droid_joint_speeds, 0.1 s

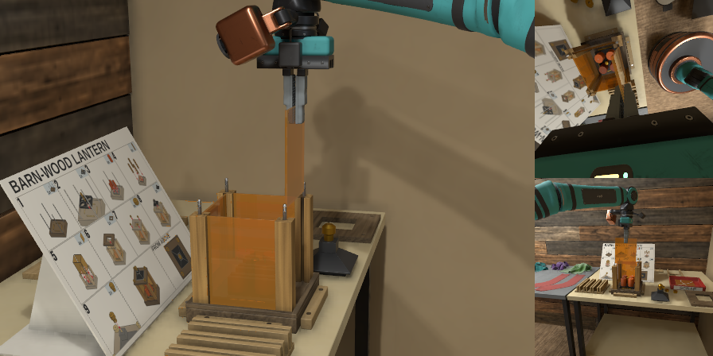R joints 24 1 81 2 99 -123, 606 -236 323, -1 5 -100, -99 -17 0, 4. Camera 160 847 518, 40 -88 -24, -91 -41 -2

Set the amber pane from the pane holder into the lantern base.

[0.00, -0.01, 0.05, 0.00, -0.04, 0.00, 1.00]
